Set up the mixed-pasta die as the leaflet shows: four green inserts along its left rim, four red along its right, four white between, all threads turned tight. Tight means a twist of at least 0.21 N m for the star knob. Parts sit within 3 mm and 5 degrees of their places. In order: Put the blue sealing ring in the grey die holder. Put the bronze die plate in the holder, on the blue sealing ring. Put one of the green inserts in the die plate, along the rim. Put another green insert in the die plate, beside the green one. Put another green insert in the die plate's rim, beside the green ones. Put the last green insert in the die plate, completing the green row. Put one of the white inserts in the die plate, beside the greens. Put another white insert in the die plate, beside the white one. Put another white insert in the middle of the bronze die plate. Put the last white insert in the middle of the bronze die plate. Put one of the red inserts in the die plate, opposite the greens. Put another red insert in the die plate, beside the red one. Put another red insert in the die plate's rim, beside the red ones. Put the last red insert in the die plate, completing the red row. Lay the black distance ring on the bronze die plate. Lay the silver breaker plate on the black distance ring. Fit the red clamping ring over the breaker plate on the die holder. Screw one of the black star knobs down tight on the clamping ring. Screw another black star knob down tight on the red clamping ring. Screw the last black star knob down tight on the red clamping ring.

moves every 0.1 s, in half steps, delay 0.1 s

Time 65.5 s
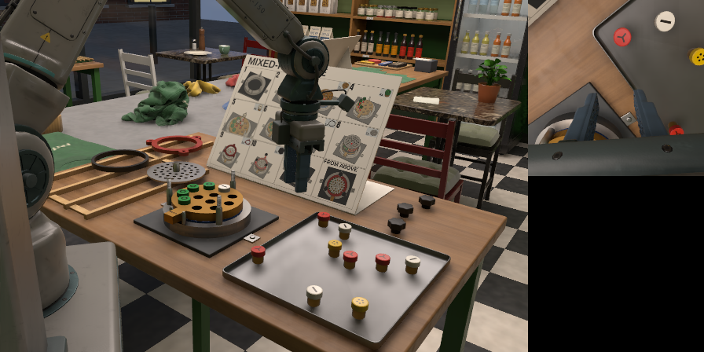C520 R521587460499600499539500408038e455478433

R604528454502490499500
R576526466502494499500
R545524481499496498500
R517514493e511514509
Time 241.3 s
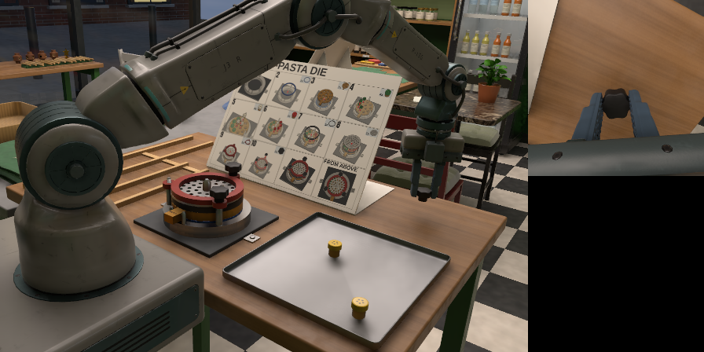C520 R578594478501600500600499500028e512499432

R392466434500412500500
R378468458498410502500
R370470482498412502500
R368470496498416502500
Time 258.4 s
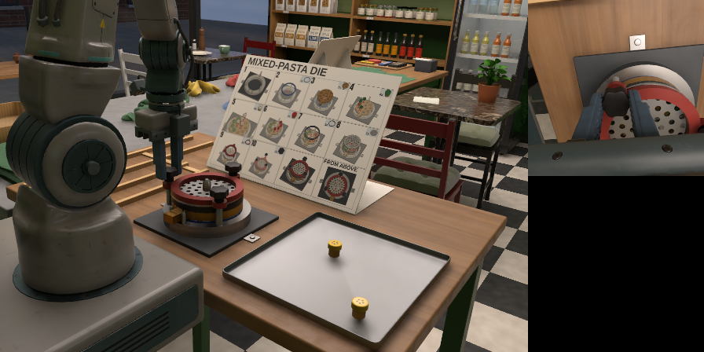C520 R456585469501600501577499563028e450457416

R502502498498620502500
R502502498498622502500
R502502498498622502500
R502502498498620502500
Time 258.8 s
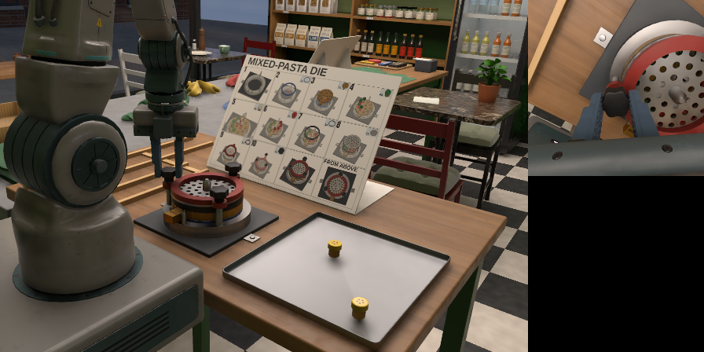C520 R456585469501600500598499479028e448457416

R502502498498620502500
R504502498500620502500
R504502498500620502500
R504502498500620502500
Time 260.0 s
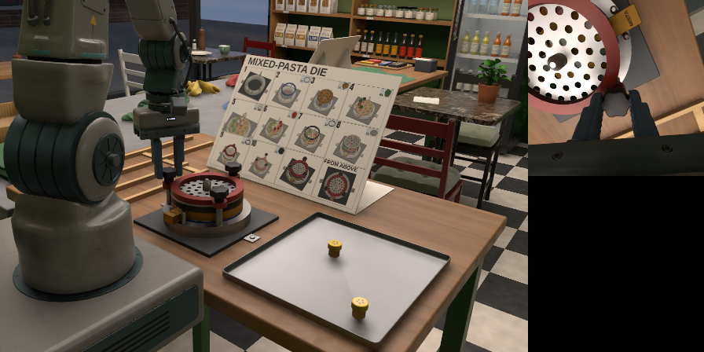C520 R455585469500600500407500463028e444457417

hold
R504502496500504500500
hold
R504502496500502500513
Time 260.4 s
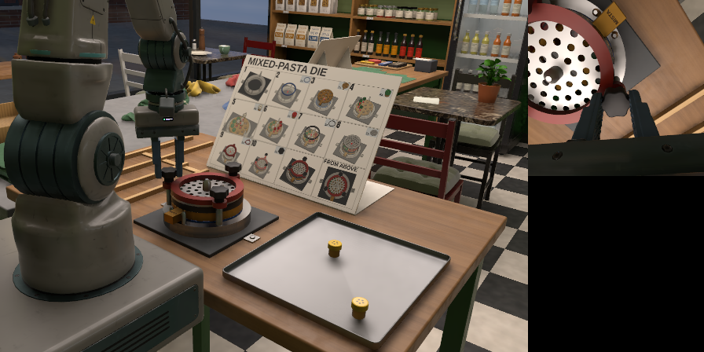C520 R455585469500600500404500471028e444457417

hold
R502500500500500500500
hold
R500500500500492500500
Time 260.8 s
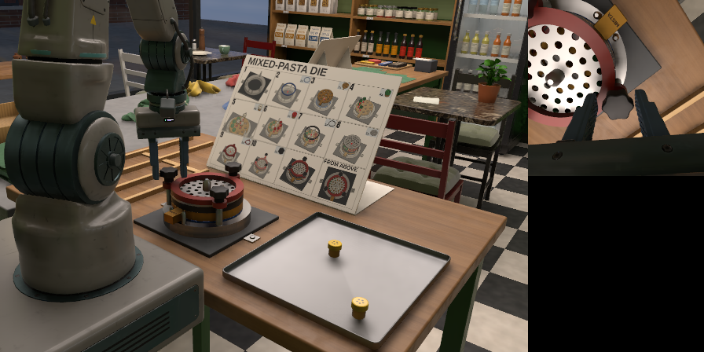C520 R456585469500600500404500471041e444457418

R500500500500450500500
R500500500500406500500
R500500500500386500500
R500500500500382500500
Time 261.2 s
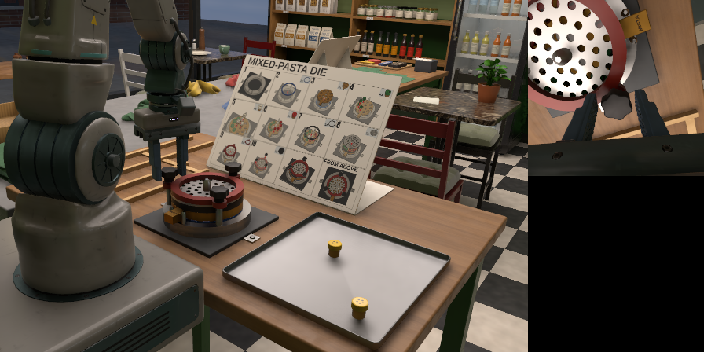C520 R456585469500600500436500423041e445457417

R500500500500380500500
R500500500500382500500
R500500500500382500500e514500498
R500500500500382500500
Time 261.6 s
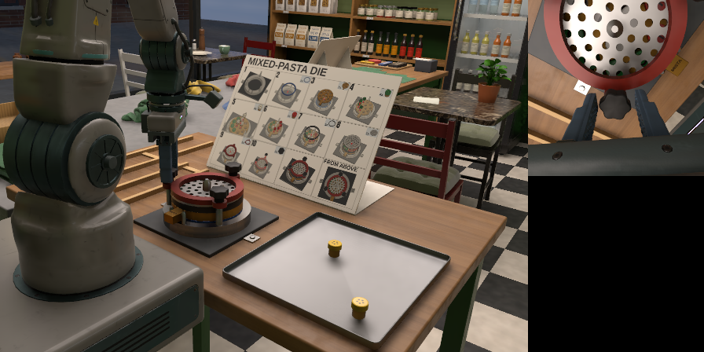C520 R456585469500600500520500402041e447457417

R500500500500382500500
R500500500500382500500
R500500500500382500500
R500500500500382500500
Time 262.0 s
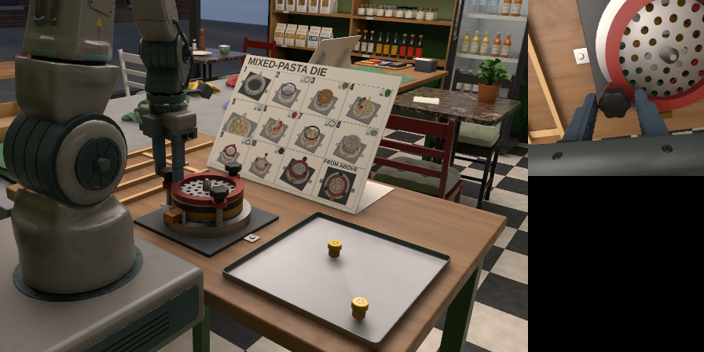C520 R456585469500600500588500453041e449457417

R500500500500380500500
R500500500502380500500
R500498500502382500500
R500498500500382500500
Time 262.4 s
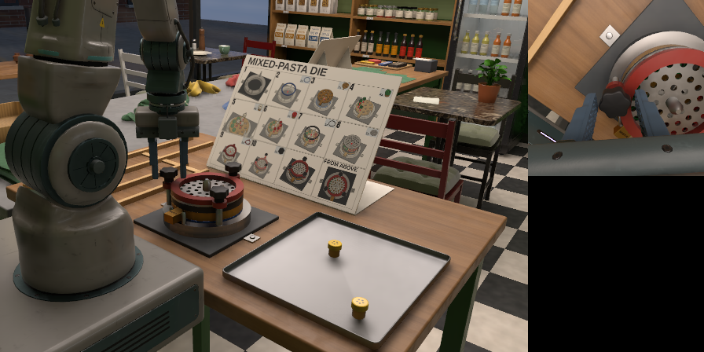C520 R456585469500600500592500540041e451457416

R500500500500382500500
R500500500500382500500
R500500498502382500500
R500500500502382500500
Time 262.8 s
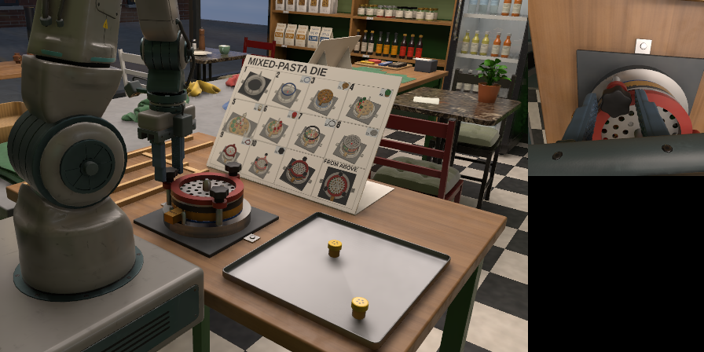C520 R456585469500600500527500596041e453457416

R500500500502382500500
R500500500502386500500
R500500498500404498500
R500500500500426498500
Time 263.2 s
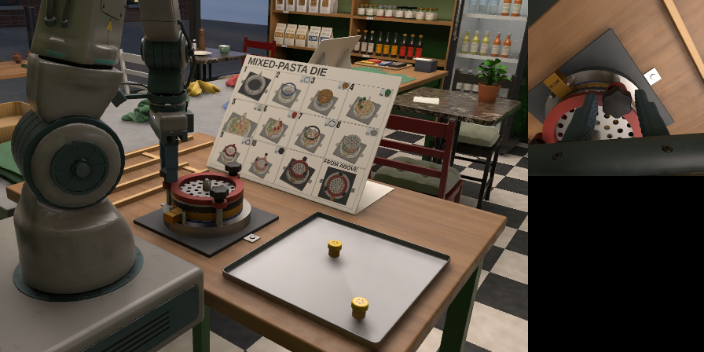C520 R456585469500600500448500585041e456458415

R500500502500452500500
R500500500500472500460
R500500498500486500500
hold
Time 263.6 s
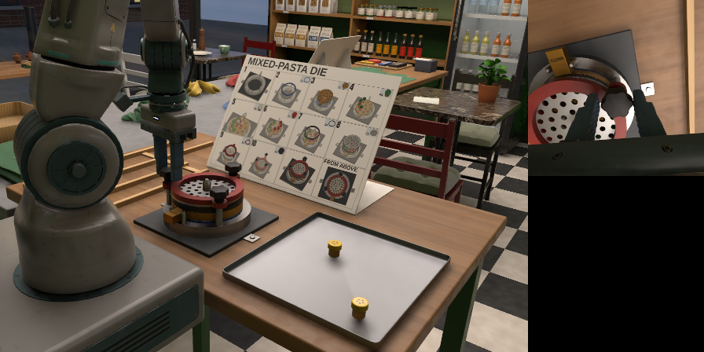C520 R456585469500600500427500569028e457458415

hold
R502500498500510500500
R502500498500550500500
R502500498500596502500
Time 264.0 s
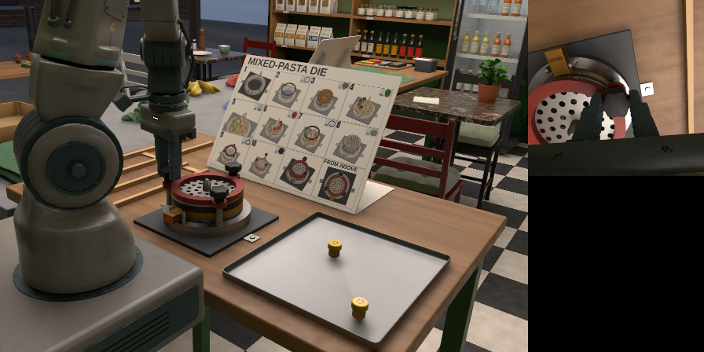C520 R456585469500600500438500579028e457458415

R502500498498616502500
R502500498498620500500
R502500498498622500500
R502500498498622502500
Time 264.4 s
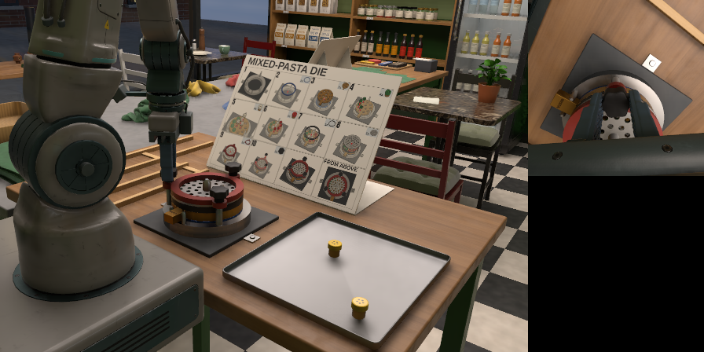C520 R456585469500600500521500598028e453457416

R502500498498620502500
R502500498498620502500
R502500498498622502500
R502500498498620502500
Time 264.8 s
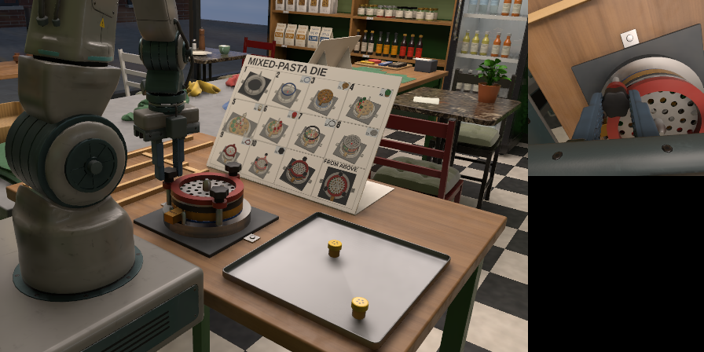C520 R456585469501600501590499544028e450457416

R502500498498620502500
R502500498498620502500
R502500498498620502500
R502500498498622502500
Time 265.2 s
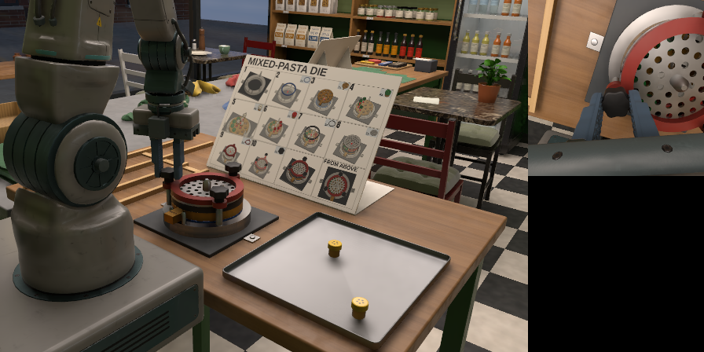C520 R455585469501600500591499458028e448457417

R504500498500622502500
R504500498500620502500
R504500498500620502500
R504500498500620502500
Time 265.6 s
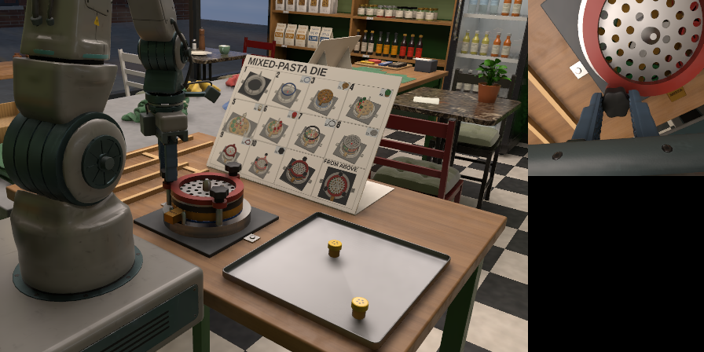C520 R455585469501600500523500403028e447457417

R504500498500620502500
R504500498500620502500
R504500498500622502500
R504502498500618500500
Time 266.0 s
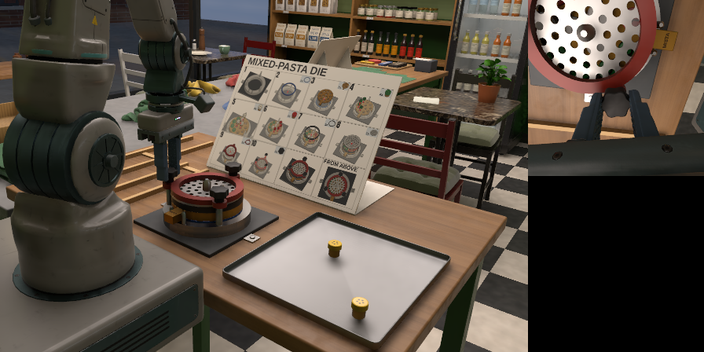C520 R455586469500600500438500421028e445457418

R504502498500604500500
R504502496500584500500
R504500496500550500500
hold
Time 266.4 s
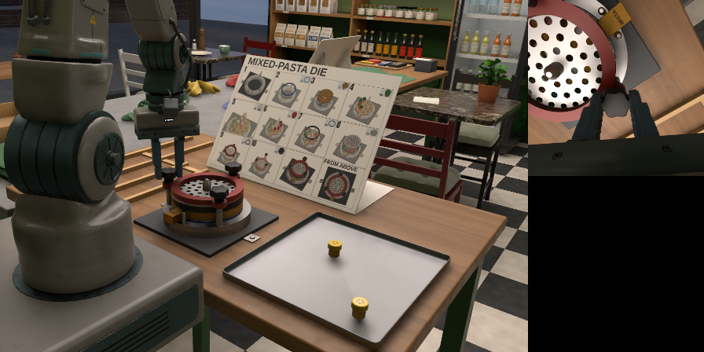C520 R455586469500600500405500470028e444457418

hold
hold
R504500496500500500513
hold
hold
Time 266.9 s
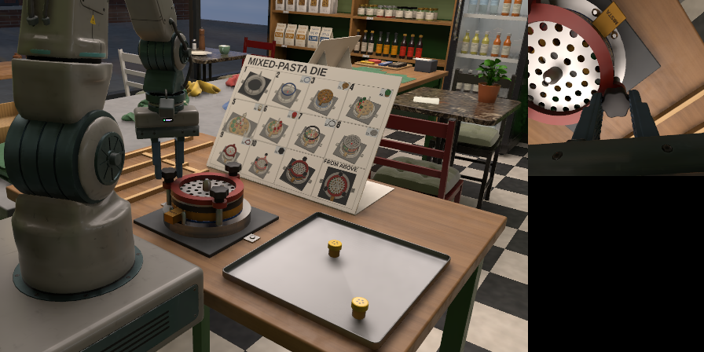C520 R456586469500600500404500471041e444457418

hold
R498500502500474500500
R500500500500426500500
R500500500500394500500
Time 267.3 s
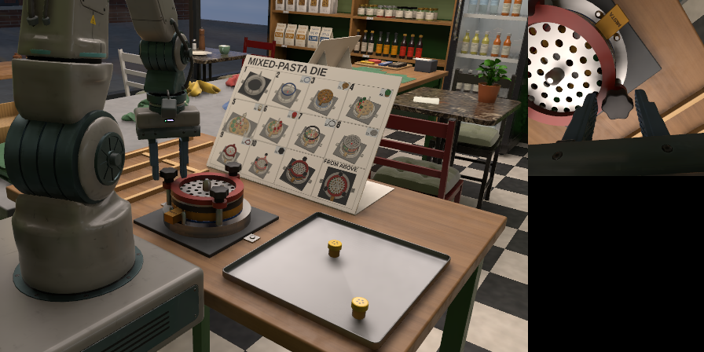C520 R456586469500600500410500457041e445457418

R500500500500384500500
R500500500500382500500
R500500500500382500500
R500500500500382500500
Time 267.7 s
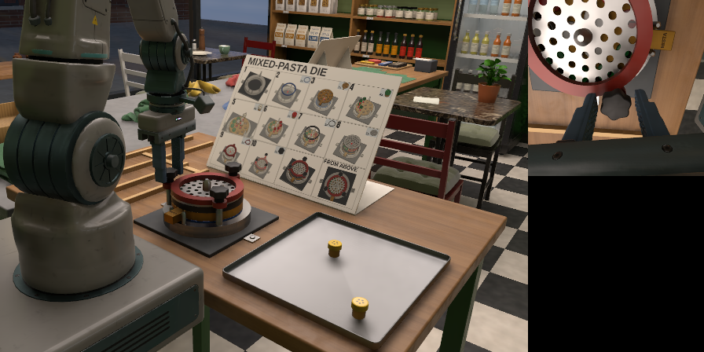C520 R456586469500600500475500403041e446457417

R500500500500382500500e516500498
R500500500500380500500
R502500500500382500500
R500500500500382500500
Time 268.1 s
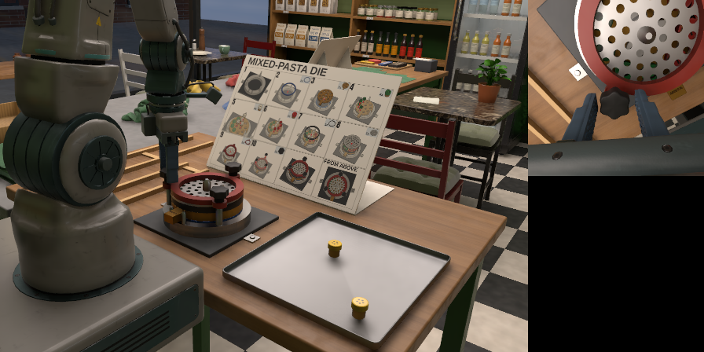C520 R456586469500600500560500420041e449457417

R500500500502382500500
R500500500502382500500
R500500500500382500500
R500500500500382500500
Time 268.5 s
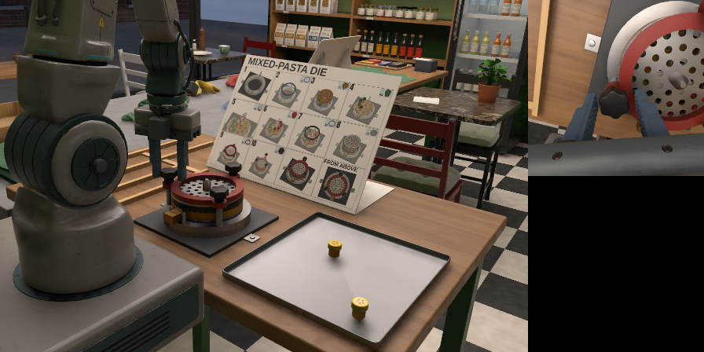C520 R456586469500600500600500496041e450457417

R500500500500382500500
R500498498502382500500
R500498500502382500500
R500500500502382498500
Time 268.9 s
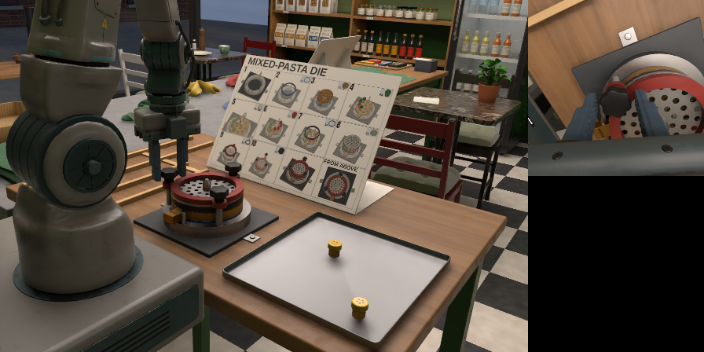C520 R456586469500600500566500575041e453457416

R500500500502380498500
R500500500500382500500
R500500500500382500500
R500500500502394500500
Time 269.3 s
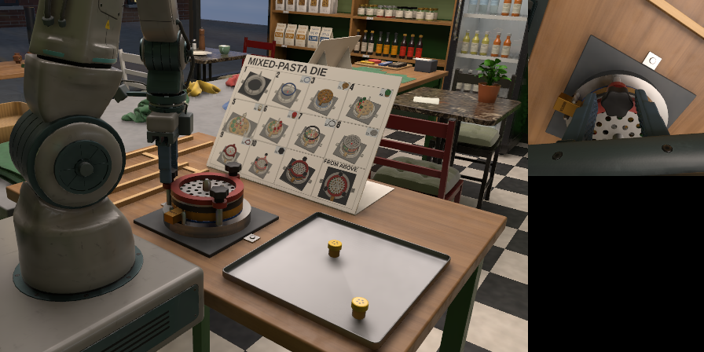C520 R456586469500600500483500599041e456458416

R500500500502416500500
R500500500500440500500
R500500500500460500500
R500500500500478500460
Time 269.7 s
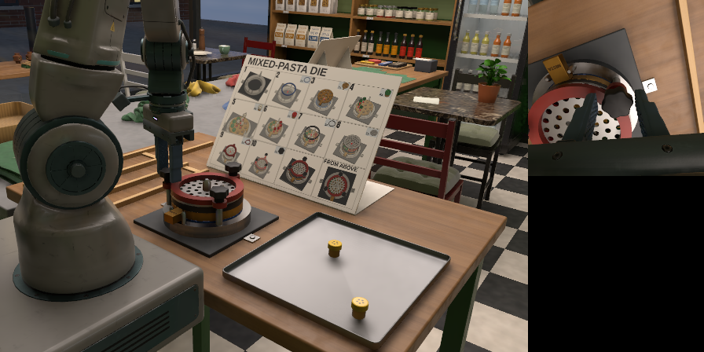C520 R456586469500600500432500573041e458458415

hold
hold
hold
R502500498500528500500
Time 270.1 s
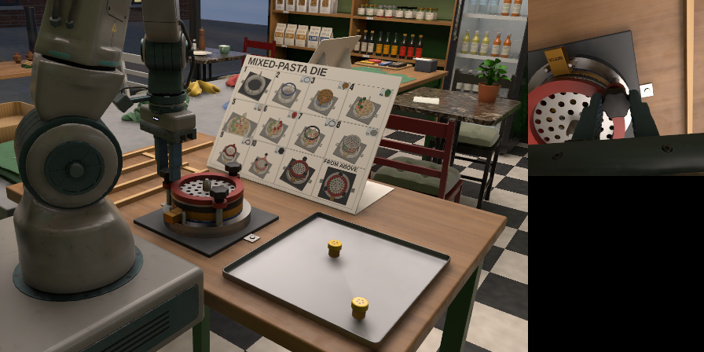C520 R456586469500600500427500569028e459458415

R502500498498574500500
R502500498498608500500
R502500498498620500500
R502500498498622500500
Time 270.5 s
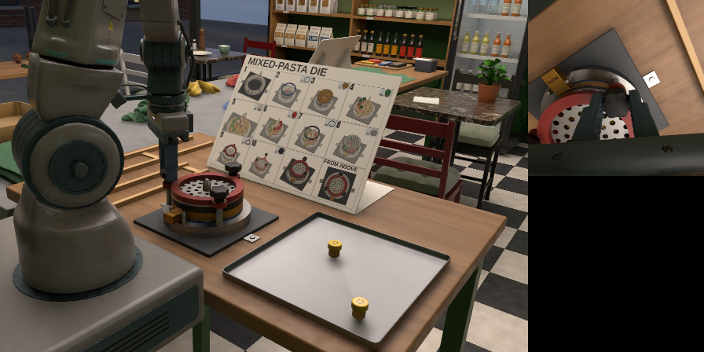C520 R456586469500600501477500597028e455457416

R502500498498622502500
R502500498498622502500
R502500498498620502500
R502500498498620502500
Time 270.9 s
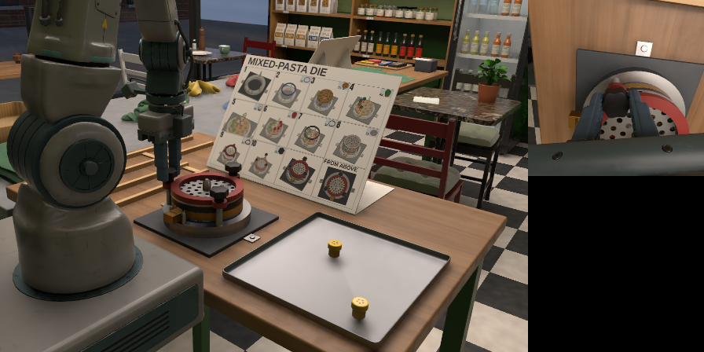C520 R456586469501600501562499579028e451457416

R502500498498622502500
R502500498498622502500
R502500498498622502500
R502500498498622504500
